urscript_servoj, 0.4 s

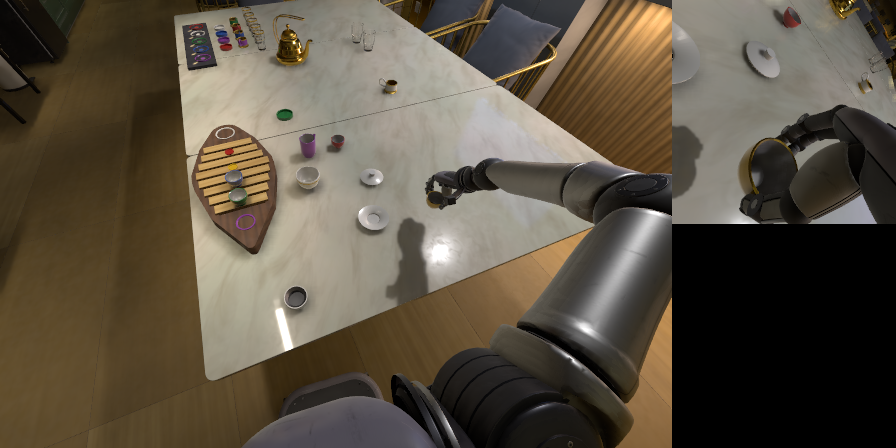R joints 125 62 12 78 -31 -17 -37, 529 -428 94, 0 0 -100, 99 12 0, 47, tips 14 6 104, 19 66 105, 4 66 105, -8 34 55. Torso joints 763. Base. Head -15 55. Camera 121 -21 675, 55 -15 -82, -26 -97 0
servoj([2.1824, 1.0750, 0.2142, 1.3654, -0.5475, -0.2958, -0.6375])
rq_move(106)
set_thumb([0.014, 0.006, 0.104])
set_index([0.019, 0.066, 0.105])
set_middle([0.004, 0.066, 0.105])
set_ring([-0.008, 0.034, 0.055])
set_torso([0.763])
set_base([0.000, 0.000, 0.0000])
set_head([-0.2616, 0.9584])

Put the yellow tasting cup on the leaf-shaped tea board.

servoj([2.5333, 1.1101, 0.0095, 1.4839, -0.6258, -0.4222, -0.6460])
rq_move(153)
set_thumb([0.014, 0.011, 0.104])
set_index([0.018, 0.064, 0.105])
set_middle([0.004, 0.063, 0.104])
set_base([0.000, 0.000, -0.0001])
